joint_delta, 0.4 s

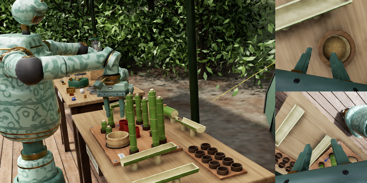R joints 101 72 -97 109 125 -106 1, 426 -380 288, 1 1 -100, -93 36 0, 45. L joints 88 56 -121 75 88 -67 -54, 495 520 94, 10 37 -92, 96 -27 0, 42. Torso joints 376. Base. Camera 446 -1608 660, 6 97 -23, 99 -8 -8

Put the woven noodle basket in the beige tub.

R500500500502499501501500 L414451517375501586428500 B500500500
